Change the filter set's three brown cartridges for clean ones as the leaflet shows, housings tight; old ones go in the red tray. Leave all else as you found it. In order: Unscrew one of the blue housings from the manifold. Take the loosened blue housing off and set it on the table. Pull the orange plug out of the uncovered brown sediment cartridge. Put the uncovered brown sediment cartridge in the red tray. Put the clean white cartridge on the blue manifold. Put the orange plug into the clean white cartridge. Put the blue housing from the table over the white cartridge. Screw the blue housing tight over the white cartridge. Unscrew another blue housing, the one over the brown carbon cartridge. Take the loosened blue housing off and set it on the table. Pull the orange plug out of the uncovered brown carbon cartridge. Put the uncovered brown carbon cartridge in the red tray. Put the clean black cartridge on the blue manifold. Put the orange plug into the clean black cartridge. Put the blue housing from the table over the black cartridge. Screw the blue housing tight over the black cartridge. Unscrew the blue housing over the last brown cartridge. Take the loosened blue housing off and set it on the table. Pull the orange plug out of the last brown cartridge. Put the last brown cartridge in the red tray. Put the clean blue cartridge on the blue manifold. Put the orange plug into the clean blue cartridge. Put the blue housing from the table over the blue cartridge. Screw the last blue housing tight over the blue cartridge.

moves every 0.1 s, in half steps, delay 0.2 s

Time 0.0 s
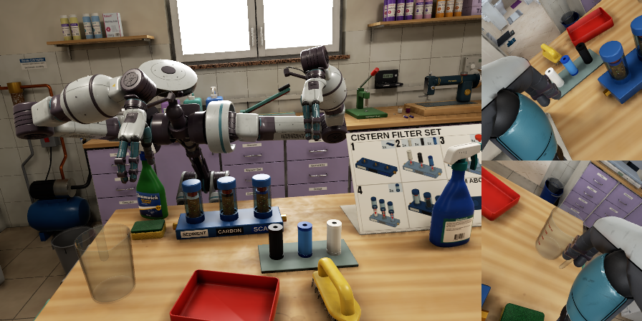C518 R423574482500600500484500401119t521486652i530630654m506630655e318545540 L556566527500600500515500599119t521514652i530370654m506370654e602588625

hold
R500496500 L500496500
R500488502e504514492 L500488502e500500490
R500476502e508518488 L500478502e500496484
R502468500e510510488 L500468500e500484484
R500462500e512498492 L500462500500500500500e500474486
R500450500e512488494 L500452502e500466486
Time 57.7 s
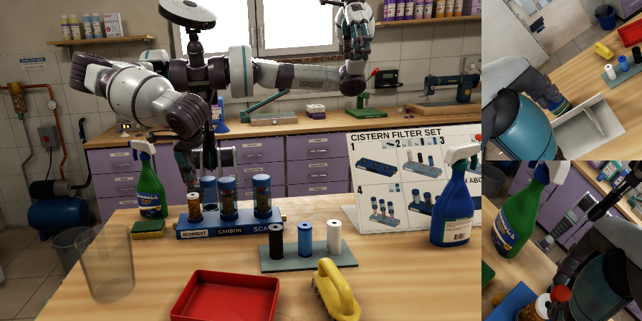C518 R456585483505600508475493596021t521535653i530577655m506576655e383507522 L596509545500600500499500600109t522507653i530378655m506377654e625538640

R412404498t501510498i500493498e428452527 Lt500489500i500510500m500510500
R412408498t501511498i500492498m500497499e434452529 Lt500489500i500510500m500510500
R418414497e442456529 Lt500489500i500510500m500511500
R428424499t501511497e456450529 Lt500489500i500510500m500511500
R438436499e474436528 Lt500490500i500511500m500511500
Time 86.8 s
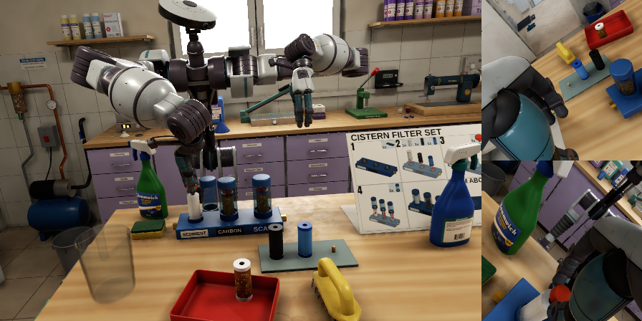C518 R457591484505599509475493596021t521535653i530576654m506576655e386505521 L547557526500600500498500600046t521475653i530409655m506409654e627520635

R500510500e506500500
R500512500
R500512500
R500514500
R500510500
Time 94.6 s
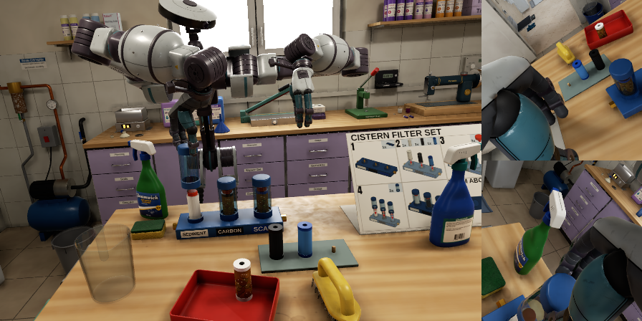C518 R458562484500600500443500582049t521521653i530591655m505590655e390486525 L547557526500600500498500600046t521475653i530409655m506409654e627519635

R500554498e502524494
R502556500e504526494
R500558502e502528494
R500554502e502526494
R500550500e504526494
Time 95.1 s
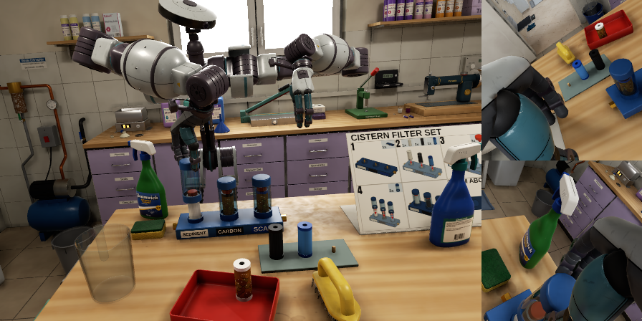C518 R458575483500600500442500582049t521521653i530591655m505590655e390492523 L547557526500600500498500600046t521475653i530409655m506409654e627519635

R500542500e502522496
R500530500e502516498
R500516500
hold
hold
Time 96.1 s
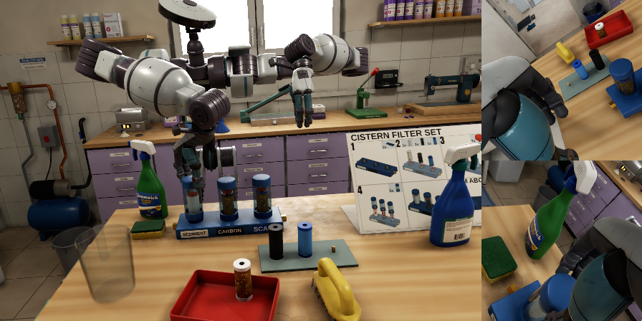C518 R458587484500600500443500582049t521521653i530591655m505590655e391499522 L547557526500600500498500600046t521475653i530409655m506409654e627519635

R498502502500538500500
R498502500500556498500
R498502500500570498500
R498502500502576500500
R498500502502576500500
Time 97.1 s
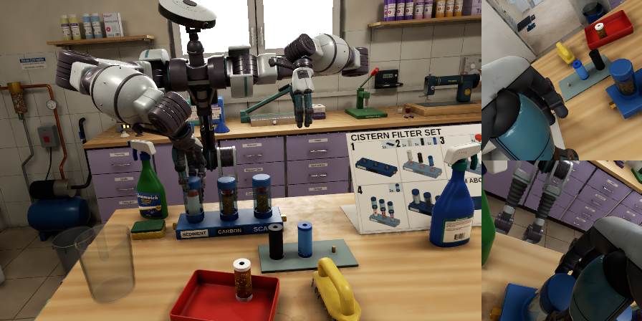C518 R458588484499600499535501594049t520522653i531591655m505591655e370506525 L547557526500600500498500600046t521475653i530409655m506409654e627519635

R500504502500578498500
R498504502500578496500
R498504502500578496500
R498502502500576498500
R500502502500576498500
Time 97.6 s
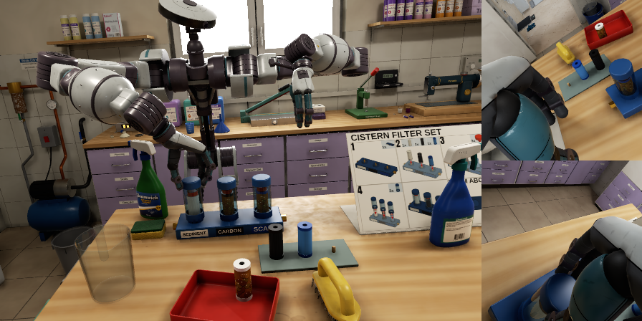C518 R458588484499600500588501548049t521521653i531591655m506590654e351505532 L547557526500600500498500600046t521475653i530409655m506409654e627519635

R500502502498578498500
R500502504498578498500
R500504504498576498500
R498508504500572498500
R498500504500548498500
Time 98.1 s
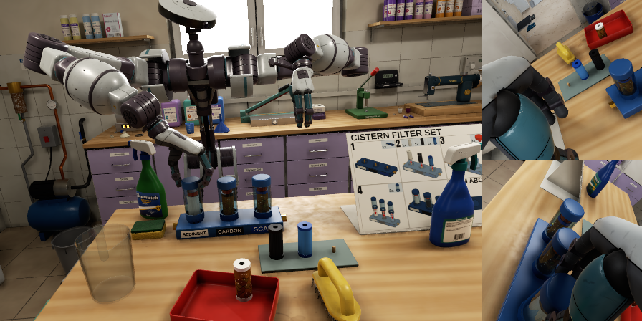C518 R458588484499600500596501473049t520522653i531591655m506591654e347480540 L547557526500600500498500600046t521475653i530409655m506409654e627519635

R498498504498520500500
R498500502t506522496i498484496
hold
R498500502500500500500
hold
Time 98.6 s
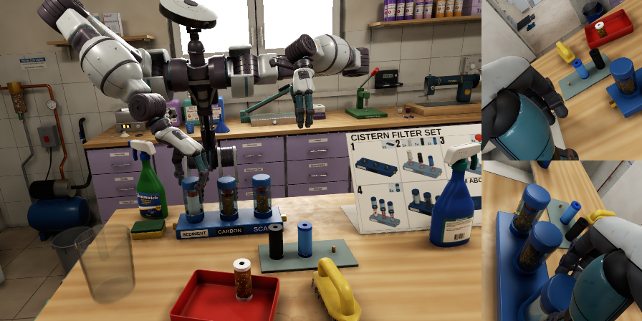C518 R459588484500600500585500447049t519522653i530591655m506591654e362460543 L548557526500600500498500600046t521475653i530409655m506409654e627519635

R502498502
hold
hold
hold
hold
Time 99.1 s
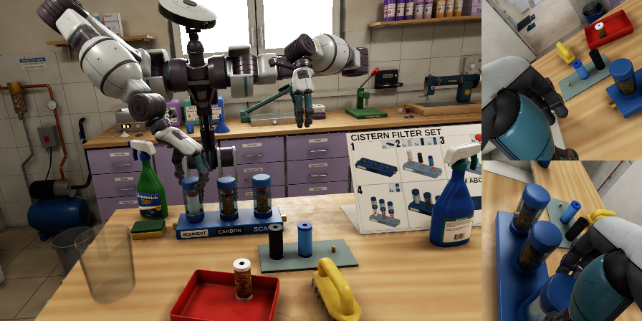C518 R459588484500600500585500447049t521522653i529591655m505591654e362460543 L547557526500600500498500600046t521475653i530409655m506409654e627519635

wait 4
R500500502t502513498i500490498m501495498
R498500502t500502500i500498500m500499500e488512498
R498500502500498502500t500499500i500501500m500501500e476522496
R498500502500494500500
R498502500500482500500t500499500i500501500m500501500
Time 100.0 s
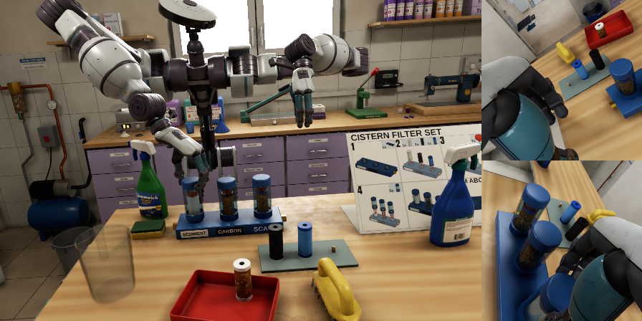C518 R459588484500600500585500447051t521521653i530592655m505592655e361461543 L547557526500600500498500600046t521475653i530409655m506409654e627519635

R498502500500470500500
R498500498500458500500t500496500i500504500m500504500
R498498496500450498500t500494500i500507500m501508500e440624487
R498500500502444498500t500496500i500505500m501506500
R502500500502440498500t501500500
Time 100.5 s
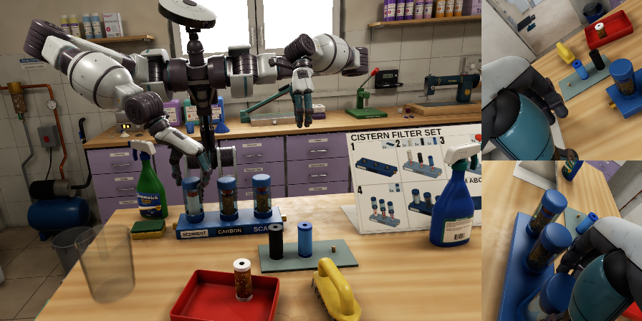C518 R458588484499600499597501474060t521516653i530597655m505597655e343488540 L547557526500600500498500600046t521475653i530409655m506409654e627519635

R502500500502428500500t500502500e512588476
R502500498502418500500i500499500m500499500e539570467
R504500498502406500500t500501500e563556461
R504500498502398500500e585542457
R504500500502396502500
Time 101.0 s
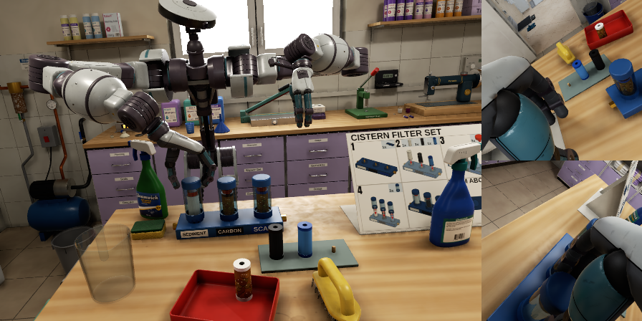C518 R458588484500600499594500533063t521517653i530599655m506600655e344507535 L547557526500600500498500600046t521475653i530409655m506409654e627519635

R504500500502396504500e609516458
R504502500500394504500e613506462
R504498498500394504500e611482470
R502498500500394504500e606472478
R502498500498394506500
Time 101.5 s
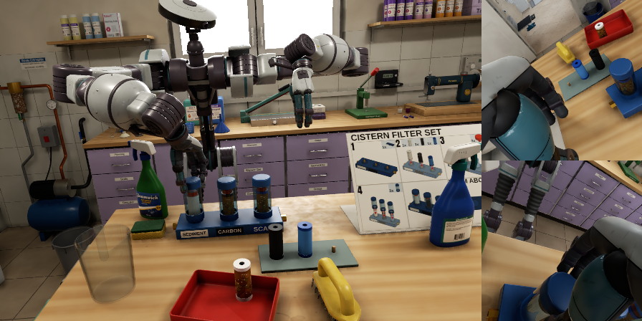C518 R458588484502600500527500596062t521517653i530599655m506599655e367515525 L547557526500600500498500600046t521475653i530409655m506409654e627519635

R502498500498404506500e572480491
R502502500498420504500
R502500500498448504500
Re518486500
R500500498498496504500
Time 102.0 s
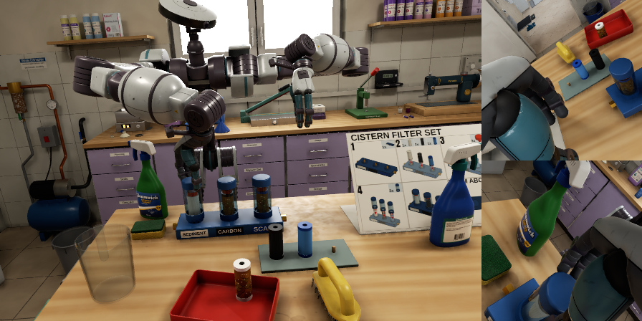C518 R458588484501600501444500583062t521517653i530599655m506599655e386510521 L547557526500600500498500600046t521475653i530409655m506409654e627519635

hold
Rt500501500i500499500m500499500
Rt500504500i500495500m500495500
Rt500505500m500495500
R500500500500504500500t500505500i500494500m500495500
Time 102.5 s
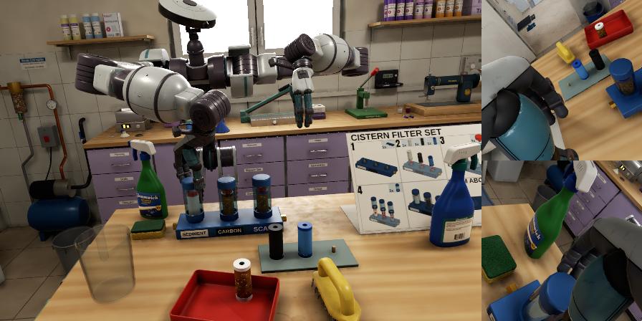C518 R458588484499600500443500582059t521518653i529597655m506598655e388509521 L547557526500600500498500600046t521475653i530409655m506409654e627519635

R500500500500510500500t500504500i500499500m500495500
R500500500500524500500t500499500m500494500
R500500500500542500500t501502499i500496499m500499499
R500500498500568500500t501512498i500489498m500497498e464508505
R500500498498594498500t502521497i500485497m500495498
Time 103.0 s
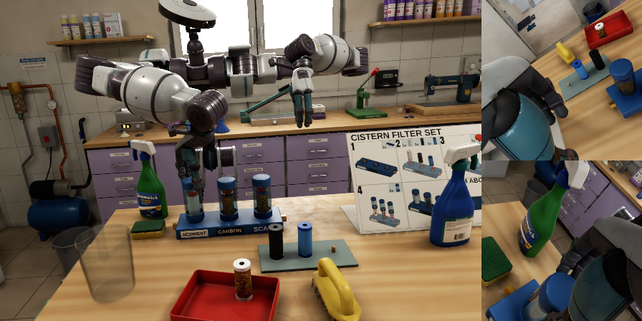C518 R458588484499600500454500589053t521520653i530595655m506592655e387510521 L547557526500600500498500600046t521475653i530409655m506409654e627519635

R500500498498608498500t502524496i500483497m500493498e418510513
R498500500500612498500i499482497m500492499e402504522
R498500500500614498500m500492498e392498528
R498500500500614496500e385492536
R498500500500612496500
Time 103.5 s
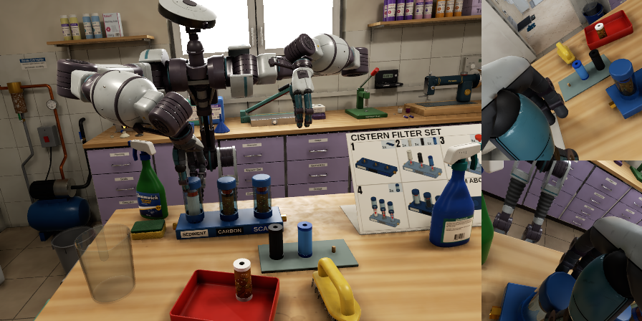C518 R458588484498600499540501592049t521523653i530593655m506591654e371512524 L547557526500600500498500600046t521475653i530409655m506409654e627519635

R500500500498612496500e397466548
R500500500498604496500
R500500502498592496500e441434541
R500500502498582498500
R500500500498574498500e496394528
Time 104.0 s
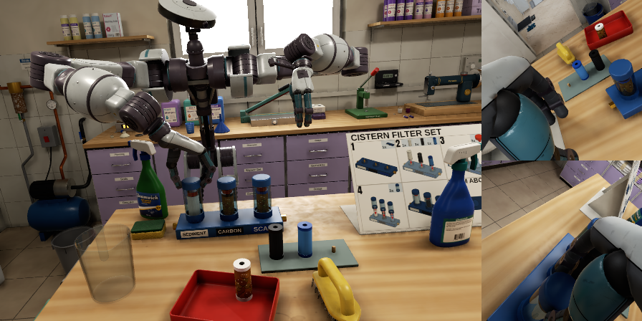C518 R458588484499600501598501518049t521523653i530593655m506591654e346505534 L547557526500600500498500600046t521475653i530409655m506409654e627519635

R500502500498566498500
R500500502498548500500
hold
R500500500
R498500500498500500500
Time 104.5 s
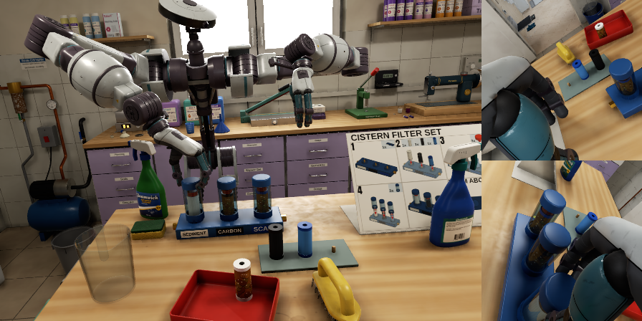C518 R458588484500600501593501462049t520522653i530592655m505591654e348477541 L547557526500600500498500600046t521475653i530409655m506409654e627519635

hold
hold
Ri499484497m501494499
Rt501511499i500492499m500497500e494508500
R500500500500498500500t501500500i501500500m499500500
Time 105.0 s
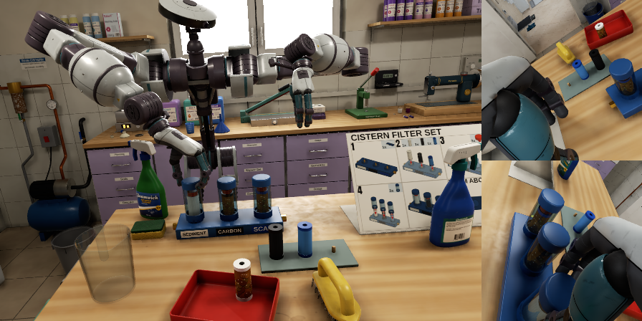C518 R458588484500600500593500462049t521522653i530592655m505591654e349477541 L547557526500600500498500600046t521475653i530409655m506409654e627519635

R500502500500496500500t500499500i500501500m500500499e484524498
R500502500500494500500m500501500e484530496
R500502500500484500500t499500500i499501500m501501500e476550494
R500500500500470500500t500499500i500501500m500502500
R498498498500454500500t500495500i500505500m500506500
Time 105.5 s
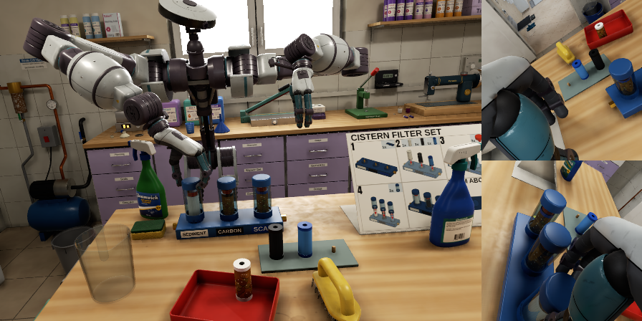C518 R458588484499600500595500468053t521520653i530594655m505593654e344484540 L547557526500600500498500600046t521475653i530409655m506409654e627519635

R498502500502440500500t500495500m500507500e488598482
R500500498502430500500t500497500m500505500
R504500498502418500500e537576467
R504502498502408500500t500501500e561558461
R504500500502402500500
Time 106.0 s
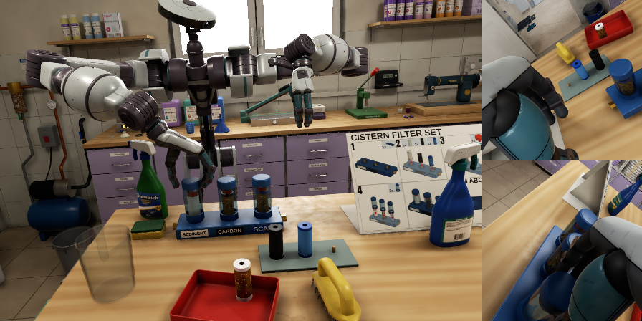C518 R458588484499600499599501515063t521515653i530599655m505600654e342503537 L547557526500600500498500600046t521475653i530409655m506409654e627519635

R502500500502400500500e593530458
R502500498502400502500
R504500498502402504500e607504464
R504504500500402504500e605490470
R504500500500400504500e600474478
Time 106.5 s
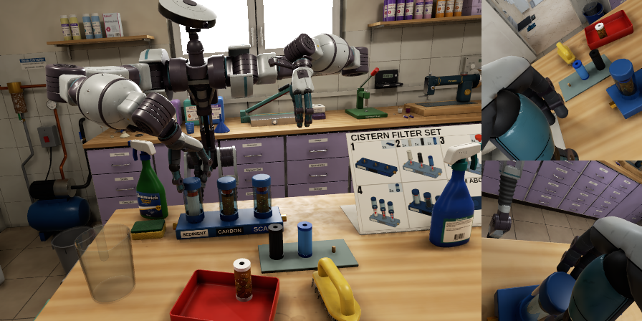C518 R458588484501600500542500591063t521516653i530599655m505600654e366515525 L547557526500600500498500600046t521475653i530409655m506409654e627519635

R502496500500400504500
R502500502500404504500e576484489
R500500500498416504500
R500498498498432504500e544478495
R500502500498460504500
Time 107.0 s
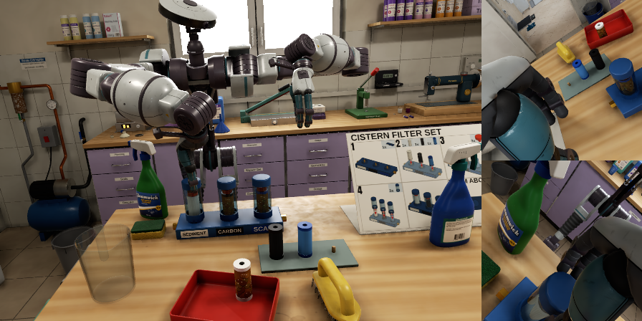C518 R458588484502600501465500593063t521516653i530599655m505600654e382512522 L547557526500600500498500600046t521475653i530409655m506409654e627519635

hold
hold
hold
Rt500502500i500498500m501498500
Rt500505500i500495500m501495500
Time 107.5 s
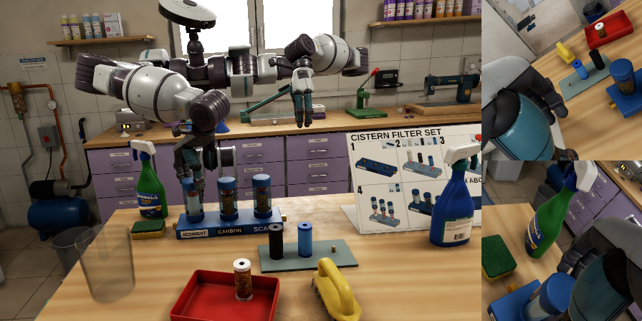C518 R458588484500600500443500582063t521516653i530599655m505600654e388509521 L547557526500600500498500600046t521475653i530409655m506409654e627519635

R502500500500504500500i500495500m500495500
R500500500500512500500t500505500i500494500m500495500
R500500500500528500500t500504500i500499500m500495500
R500500500500546500500t500499500m500495500e480510502
R500502500500574500500t501504499i499495499m500499500
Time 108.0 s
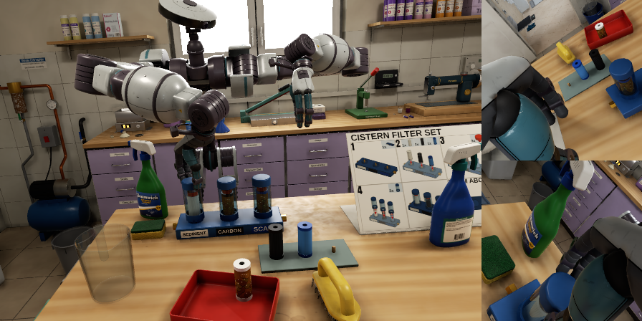C518 R458588484500600500448500586053t521521653i530595655m506594654e387509521 L547557526500600500498500600046t521475653i530409655m506409654e627519635

R500502498500598500500t501513498i499489498m500498499e436512509
R498502498500610498500t502522496i499484497m500494498
R498500500500612498500t502523496i500483497m500493498e400504522
R498500500500612498500t502523495i500482496m500492498e391494532
R498500500498612496500i500482497e387486538
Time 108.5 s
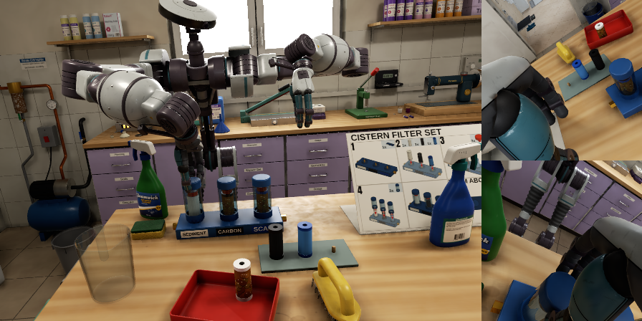C518 R458589484498600500534501594049t521523653i530594655m506592654e370512524 L547557526500600500498500600046t521475653i530409655m506409654e627519635

R498500500498612496500e387478544
R498500500498612496500
R500500502498602496500e419450545
R500500502498590496500
R500500502498580498500e475412532
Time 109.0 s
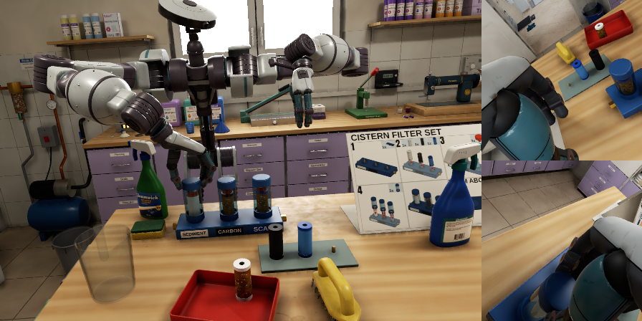C518 R458589484498600500595502530049t521523653i531593655m506591654e349507532 L547557526500600500498500600046t521475653i530409655m506409654e627519635

R500502502498572498500
R500502502498564500500e536370521
R500500502498542500500
hold
hold
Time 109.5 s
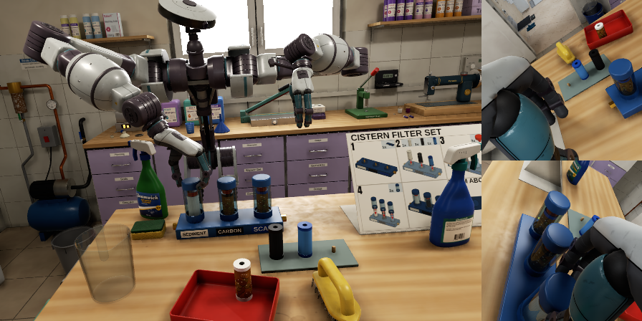C518 R458589484500600501594501465049t520522653i531592655m506591654e346483540 L547557526500600500498500600046t521475653i530409655m506409654e627519635

R498500500
Rt504521497i499487498m500495499
Rt501509499i499494499m500498499
Rt499500500i500499500m500500499e492510500
R498502500500498500500t499499500i501500500m500501500
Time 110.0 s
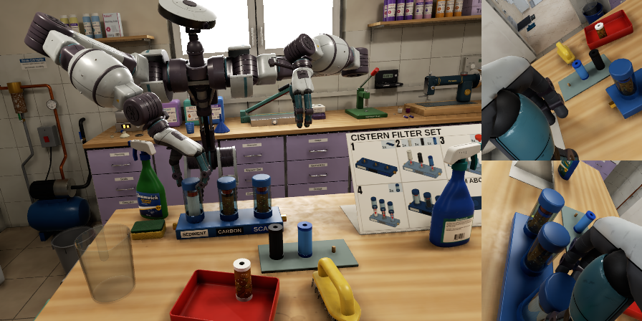C518 R458589484500600500593500463050t520522653i530593655m506591654e348477541 L547557526500600500498500600046t521475653i530409655m506409654e627519635

R498502500500496500500i501500500e484526498
R500502500500486500500t500499500i500501500m500501500e478548494
R500502500500474500500t500498500i500502500m500502500
R498500498500456500500t500495500i499506500m500506500
R500500500500442500500t501496500i499506499e484596484
